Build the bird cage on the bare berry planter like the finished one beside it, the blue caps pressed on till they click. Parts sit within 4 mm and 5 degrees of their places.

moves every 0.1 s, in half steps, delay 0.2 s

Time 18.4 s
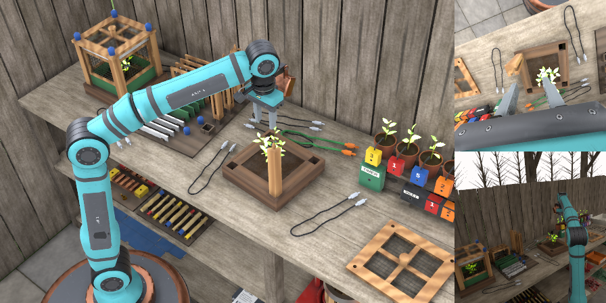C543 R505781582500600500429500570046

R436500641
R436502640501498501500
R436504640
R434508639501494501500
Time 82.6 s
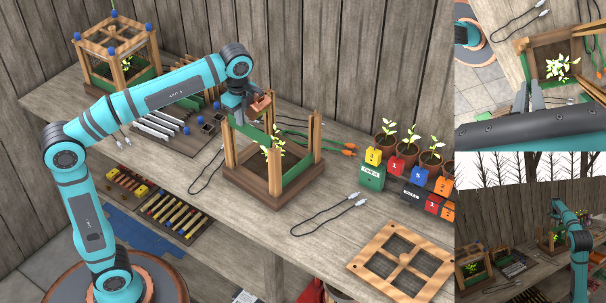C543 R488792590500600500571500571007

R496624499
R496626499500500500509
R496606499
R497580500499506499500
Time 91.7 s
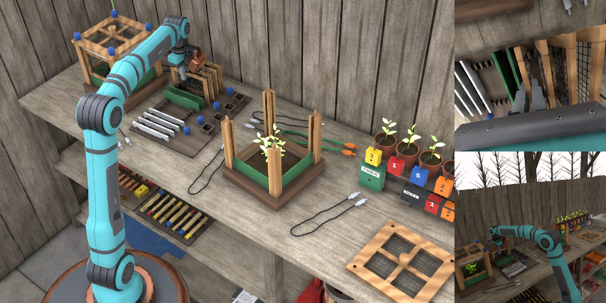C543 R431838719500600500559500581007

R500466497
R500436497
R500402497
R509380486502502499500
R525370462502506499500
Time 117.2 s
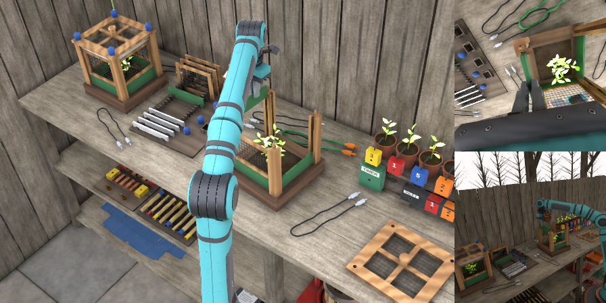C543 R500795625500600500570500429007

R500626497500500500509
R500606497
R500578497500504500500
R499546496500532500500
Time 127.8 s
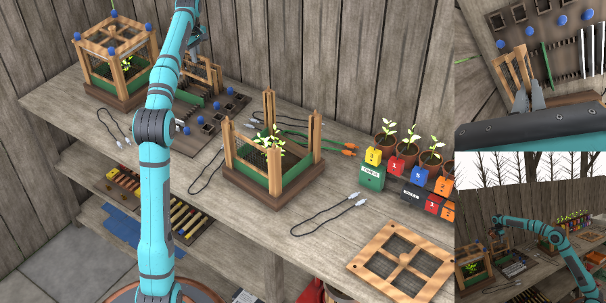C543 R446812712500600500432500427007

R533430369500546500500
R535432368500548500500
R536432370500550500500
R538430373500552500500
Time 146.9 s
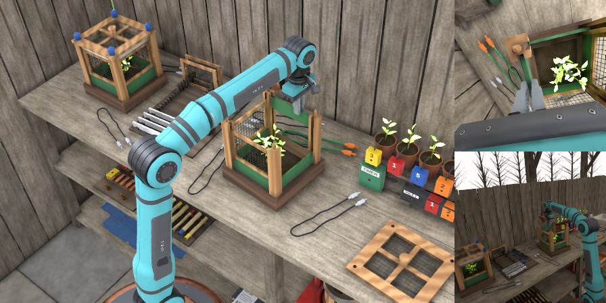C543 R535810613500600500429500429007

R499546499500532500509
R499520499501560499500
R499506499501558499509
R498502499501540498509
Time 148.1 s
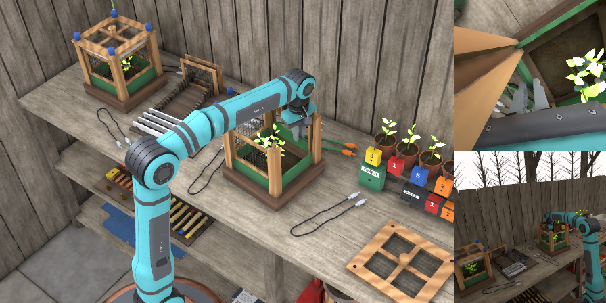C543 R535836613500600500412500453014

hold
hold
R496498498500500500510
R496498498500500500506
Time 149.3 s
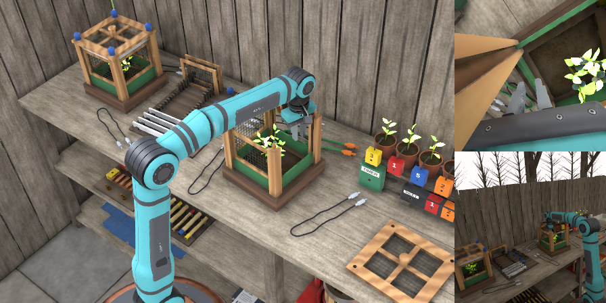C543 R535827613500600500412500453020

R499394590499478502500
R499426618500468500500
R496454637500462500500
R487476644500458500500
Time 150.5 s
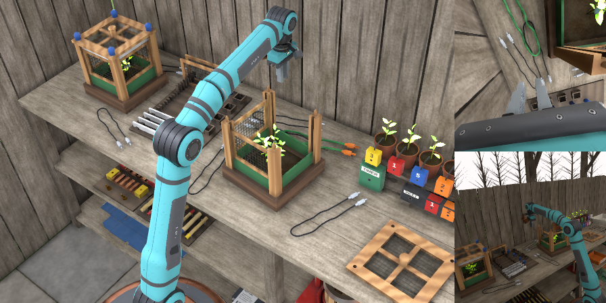C543 R522805666500600499435500424020

R386516597501498502500
R386518595
R385518593
R384518592
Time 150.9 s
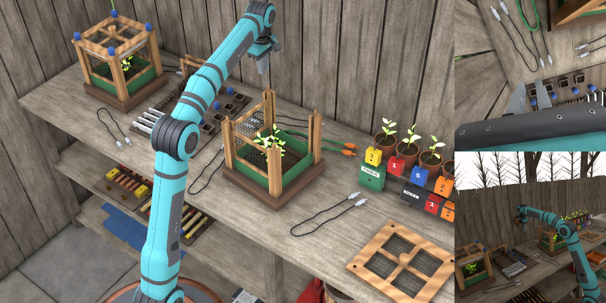C543 R505808682500600499435500424020

R383518591
R383518591
R381518589503498500500
R383516588503496500500
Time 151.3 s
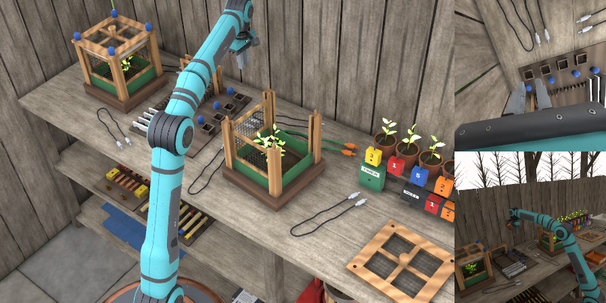C543 R489811696500600499436500423020

R382518586501494502500
R382516587501494502500
R380516584500494500500
R384516582500494500500
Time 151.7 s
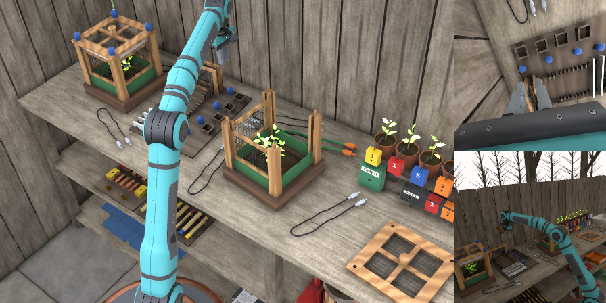C543 R468815712500600500437500422020

R391518575500494500500
R412516560501494502500
R437516543501494502500
R462508523
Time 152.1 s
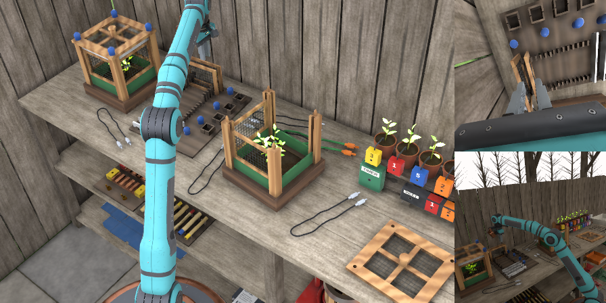C543 R450818725501600499440500420020

hold
hold
hold
hold
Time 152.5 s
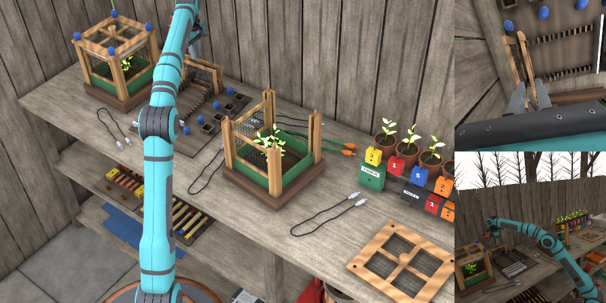C543 R444820730500600500442500419020

hold
hold
R501496494
R503496493
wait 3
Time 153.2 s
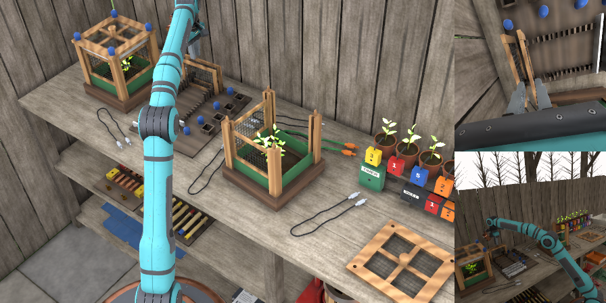C543 R444820729500600500442500419020

hold
R504510495
R509526491
R517546486
R523560481
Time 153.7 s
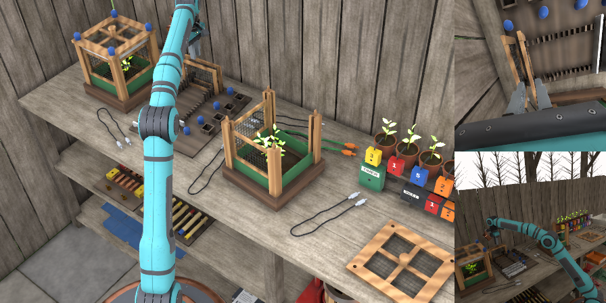C543 R444821729500600500442500419020

R525566480
R523564481
R517552486
R509540491
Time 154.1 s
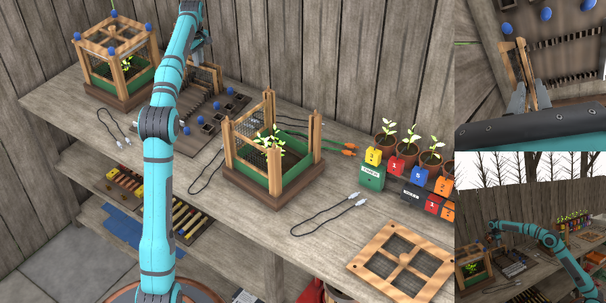C543 R447829727500600500442500419020

R504524495
hold
hold
hold
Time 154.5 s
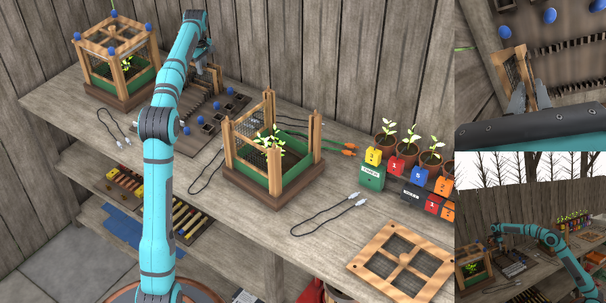C543 R449837726500600500442500419020

R500496497500500500480
hold
hold
hold
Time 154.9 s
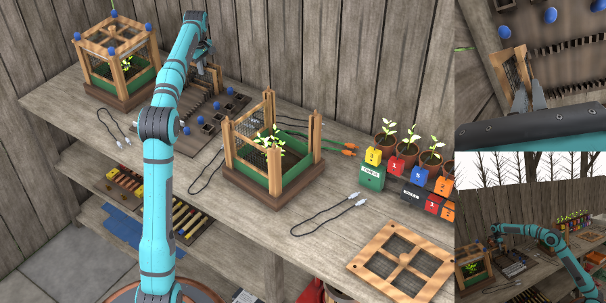C543 R449838726500600500442500419007

R500494497
R500478497
R500454497
R500418497
R500390493500502500500
R507374473500508500500
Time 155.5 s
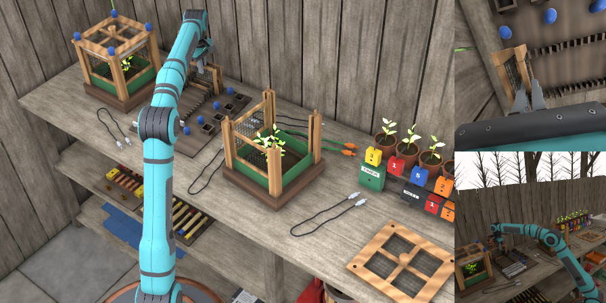C543 R449834726500600500442500419007

R517376446500514500500
R528390413500520500500
R534406390500526500500
R540424375500528500500
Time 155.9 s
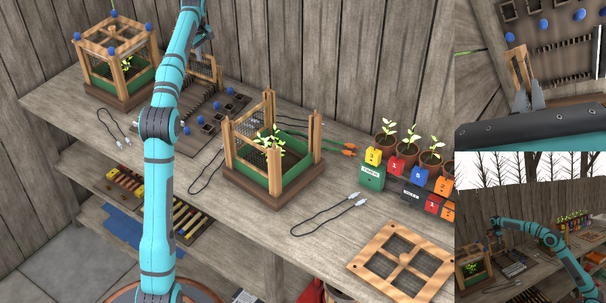C543 R450818723500600500439500421007

R544438368500530500500
R545444364500532500500
R546446364500534500500
R545444363500536500500
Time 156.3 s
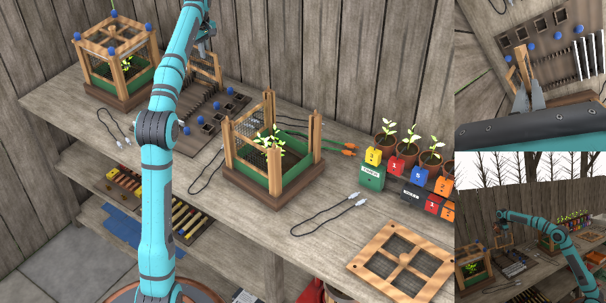C543 R457804703500600500427500432007

R545442364500538500500
R545440367500540500500
R546438368500542500500
R545436369498544499500
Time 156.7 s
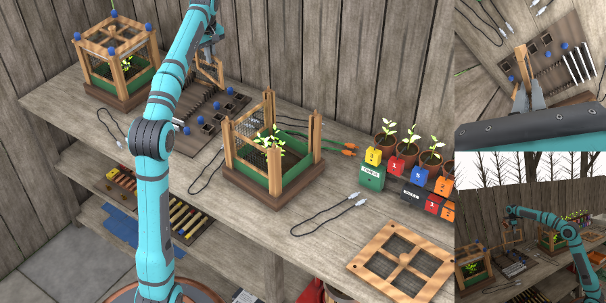C543 R464796682499600500415500448007

R546432369498544499500
R545430369498544499500
R544430371501544498500
R545430372501544498500
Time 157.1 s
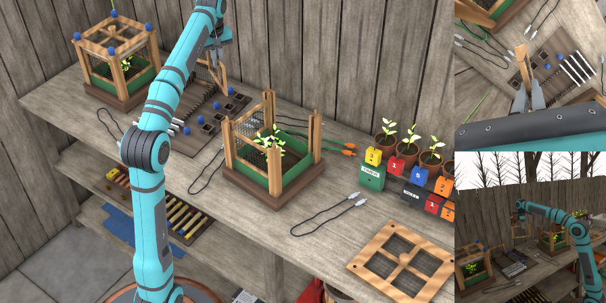C543 R471786661499600500405499469007

R549432372500544498500
R555434373500544500500
R559438373498544500500
R565442374498546500500
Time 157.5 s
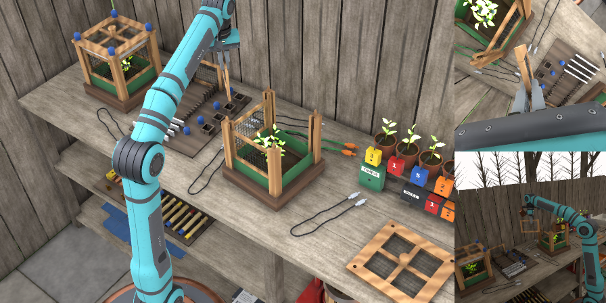C543 R479775641500600501400500493007

R569446374498548500500
R575452377500548500500
R580458380500548498500
R586466382500548498500
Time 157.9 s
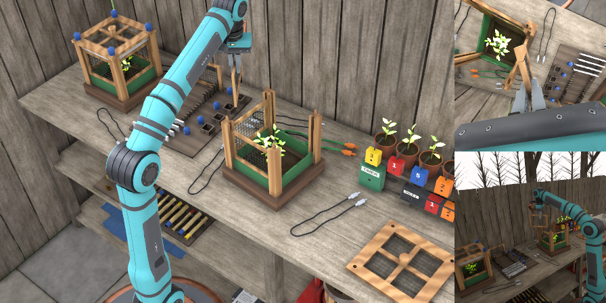C543 R489766622499600500402499519007

R593474385498546499500
R599482388497542499500
R604488390499538498500
R605494394499536498500
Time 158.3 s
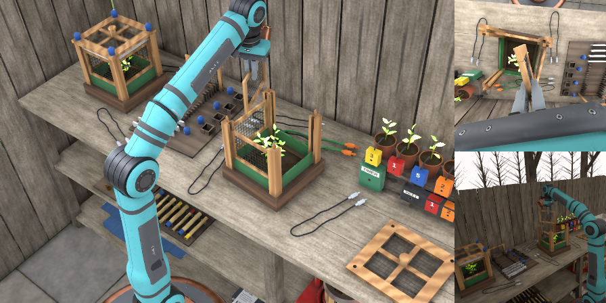C543 R503761603500600500410499544007

R601504396500538500500
R589522413500536500500
R567538433499532498500
R541552459499522498500
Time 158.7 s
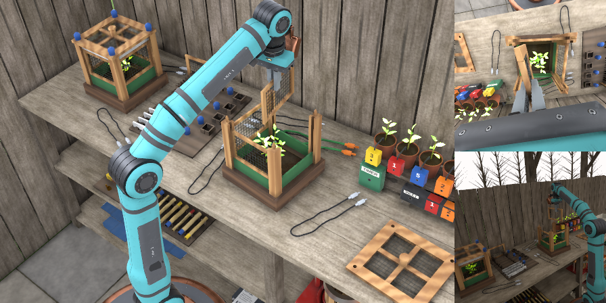C543 R517760589500600501419499559007

R518556478
R504554493
R499546499
R497532500
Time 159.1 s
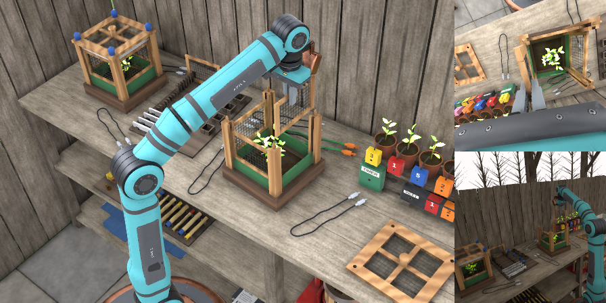C543 R526769580500600500429500571007

hold
R499504499
hold
hold
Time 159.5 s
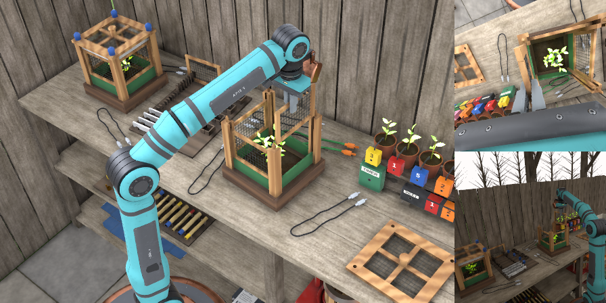C543 R526774580500600500429500571007

hold
hold
R494498503
hold
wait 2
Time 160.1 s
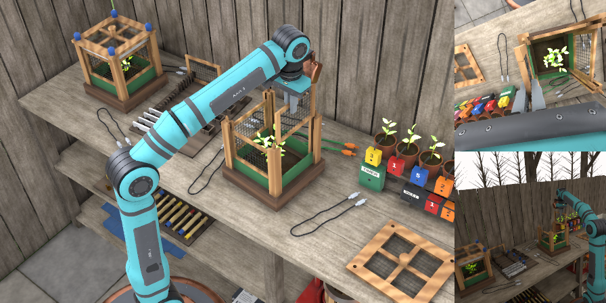C543 R526774580500600500429500571007

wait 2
R497498497500502500500
R497502497
R497506497
R497510500
R497512500
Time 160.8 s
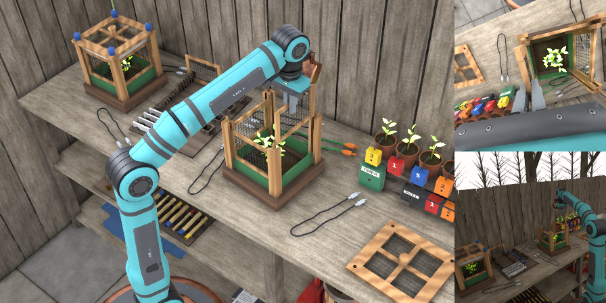C543 R526775580500600500430500571007

R497512500
R496512499
R496512499
R496510499
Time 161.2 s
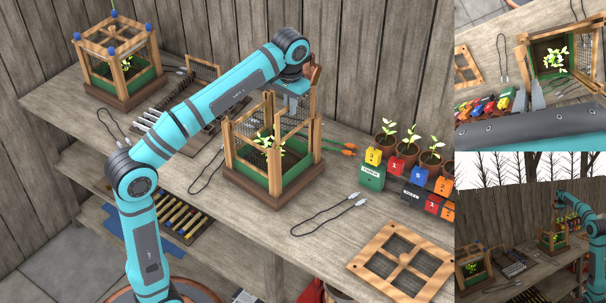C543 R526777580500600500430500571007

R499506499
hold
hold
hold
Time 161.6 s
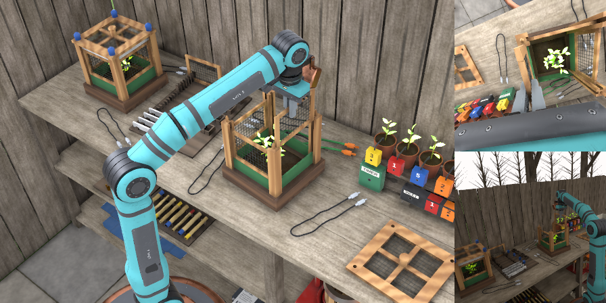C543 R526779580500600500430500571007

hold
R497514500
R497534500
R497564500
R497588500
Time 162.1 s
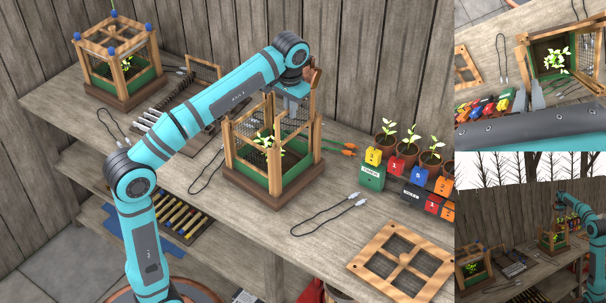C543 R526781580500600500430500571007

R497604500
R496612499
R496606499
R497596497
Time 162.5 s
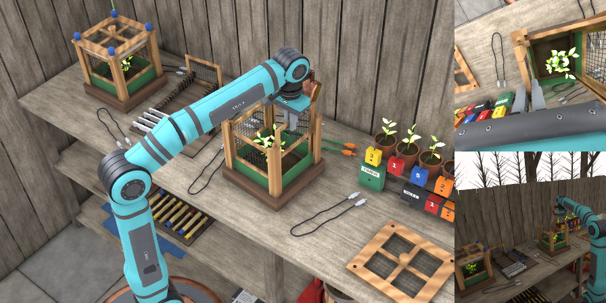C543 R526796580500600500430500571007

R499574499
R499556499
R497538500
R497528500
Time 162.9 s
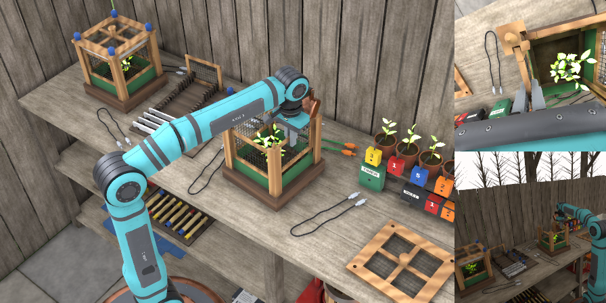C543 R526810580500600500430500571007

R497518500
hold
hold
hold
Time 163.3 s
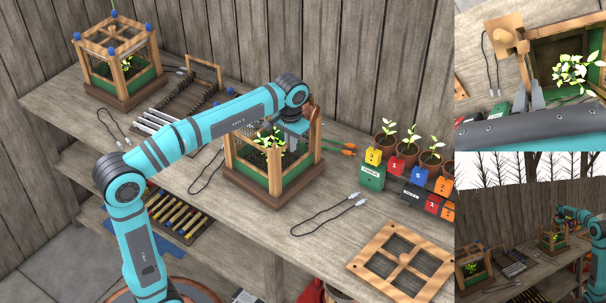C543 R526814580500600500430500571007

R499500499500500500512
hold
hold
hold
R497494500
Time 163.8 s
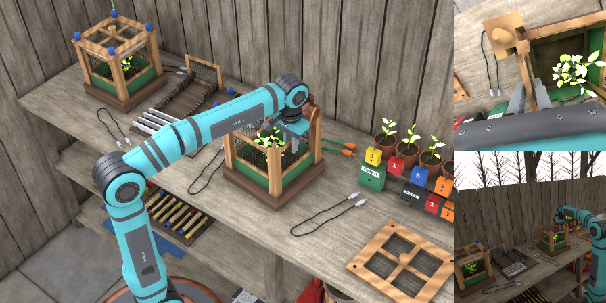C543 R526814580500600500430500571019

R497478500
R497454500
R499420499
R494394503500502500500
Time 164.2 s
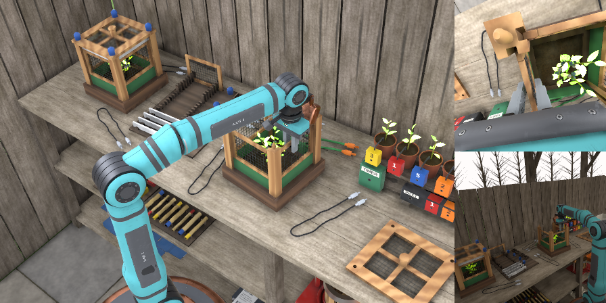C543 R526812580500600500430500571019

R482392527500510500500
R465406558500518500500
R447438590500526500500
R436466612500528500500
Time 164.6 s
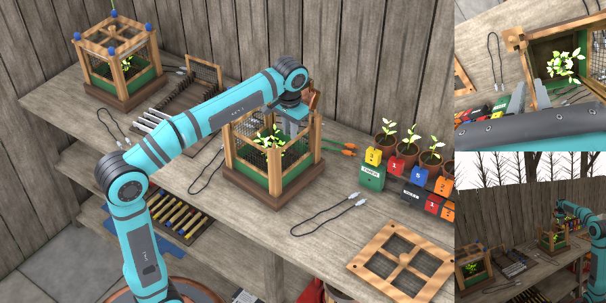C543 R524796583500600500433500574019

R428488622500530500500
R426502628500532500500
R425510629500534500500
R426514628502536501500
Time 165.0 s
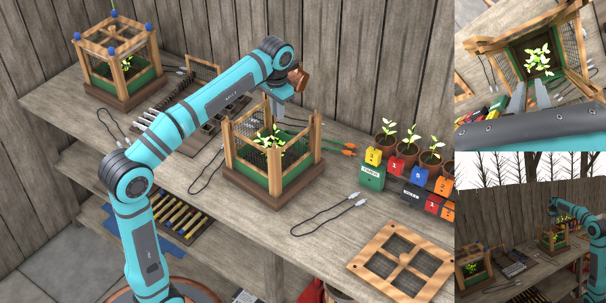C543 R514792602500600500445500584019

R427518629502540501500
R427522627502542501500
R427526627502544501500
R428528627502544501500
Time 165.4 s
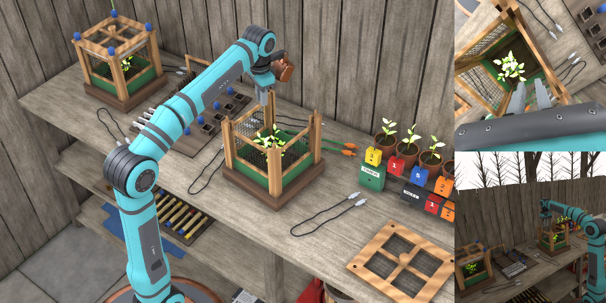C543 R503795622500600500464501593019

R429528626502542501500
R429528627502542500500
R429532627500540500500
R429532626500540500500
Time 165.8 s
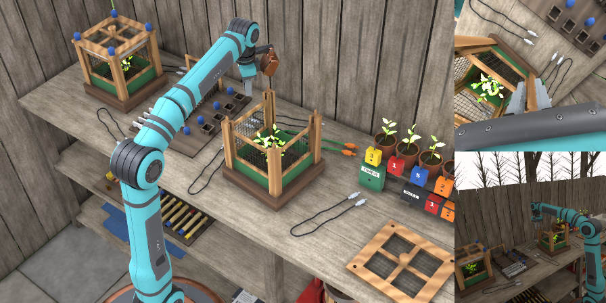C543 R493799640500600500484500599019

R431534625502538500500
R432534625502538500500
R432532624502538502500
R433532626500538502500
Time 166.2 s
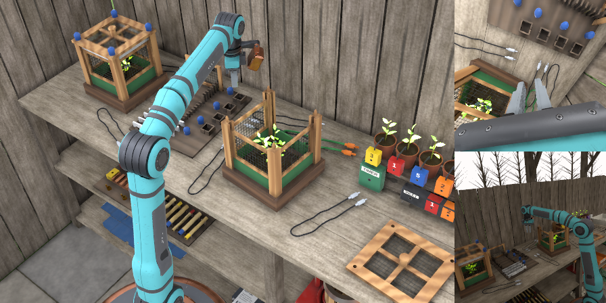C543 R481805663501600500509500600019

R435532626500540502500
R435530627500540500500
R435528628502544500500
R438526629502544499500
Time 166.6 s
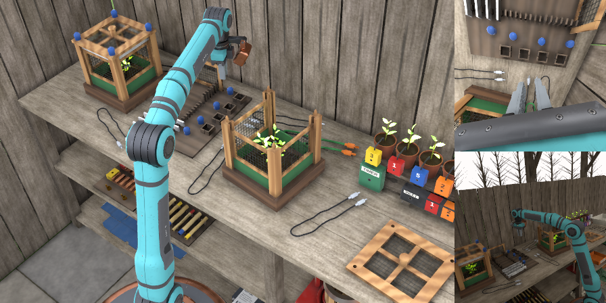C543 R470811683500600499530501595019

R441524632503536501500
R445522630501528502500
R448520633501518502500
R451518633501514502500
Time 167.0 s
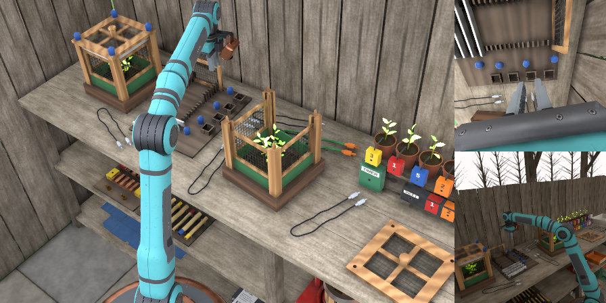C543 R461815704500600500549500587019

R453516631503510501500
R460514620500508500500
R468514597500508500500
R476512569500508500500
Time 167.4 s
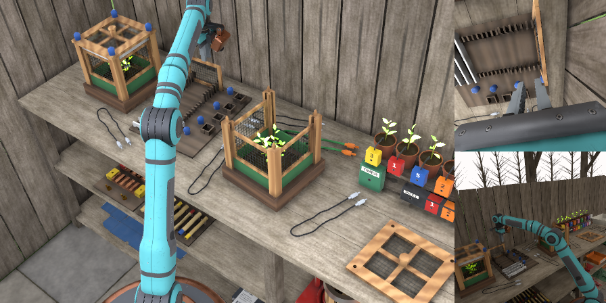C543 R454818723500600500555500584019

R487508538
hold
hold
hold
